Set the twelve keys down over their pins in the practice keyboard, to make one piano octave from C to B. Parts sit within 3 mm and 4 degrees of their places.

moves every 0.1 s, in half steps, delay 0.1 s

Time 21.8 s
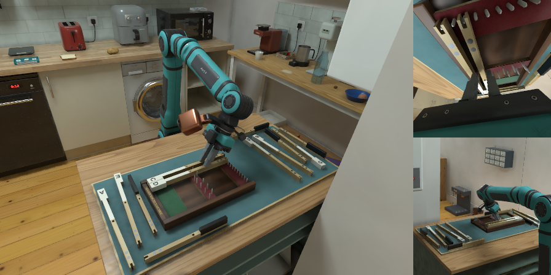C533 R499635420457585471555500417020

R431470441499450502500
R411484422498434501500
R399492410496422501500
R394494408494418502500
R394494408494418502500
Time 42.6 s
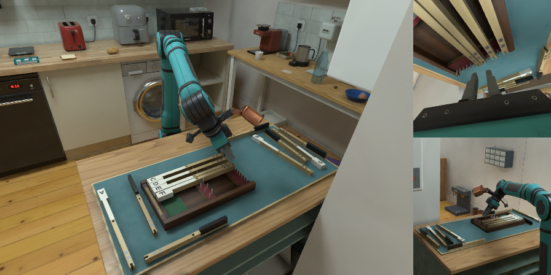C533 R529631429553585507487500599020

R620498592498564499500
R619498595498564499500
R619496595498564499500
R618496593499564498500
R616496594499564498500
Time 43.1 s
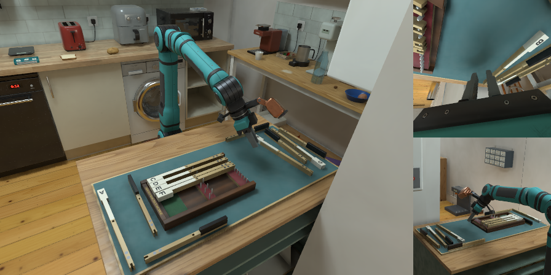C533 R554632448550585483533500595020

R614498592499564498500
R611496591498562499500
R609498589498560501500
R606502586500558500500
R596512581499554498500
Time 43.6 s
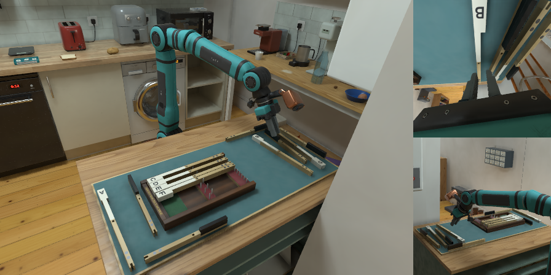C533 R577632467537585462571501571020

R580522569499546498500
R559534552499534498500
R537538535502522499500
R518536520502512499500
R507524509
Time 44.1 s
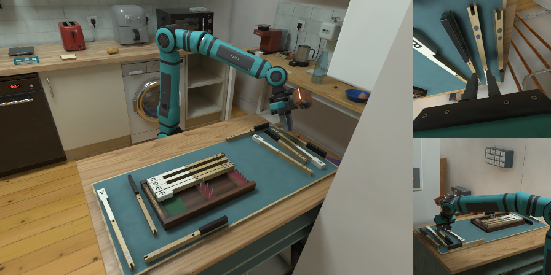C533 R591638479526585453587500549020

R501512504
hold
hold
hold
hold
hold
